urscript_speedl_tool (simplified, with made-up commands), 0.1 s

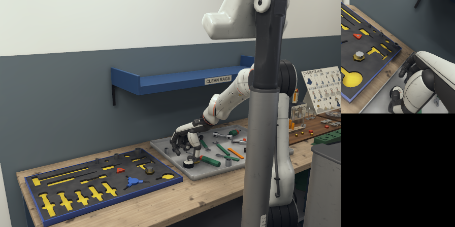R 52 573 1235, -11 99 -4, -68 -4 73, 27, tips 23 33 154, 24 100 157, 9 62 105, -14 57 94, -30 56 85. Base. Camera 1436, 0 29 96, 100 1 0

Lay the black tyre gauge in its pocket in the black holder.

speedl(in_tool([-0.056, -0.035, 0.038, 0.00, 0.07, -0.03]), a=5)
rq_move(204)
set_thumb([0.000, 0.000, 0.000])
set_index([0.000, 0.000, 0.000])
set_middle([0.000, 0.000, 0.000])
set_ring([0.000, 0.000, 0.000])
set_little([0.000, 0.000, 0.000])
set_base([0.000, 0.000, 0.00])
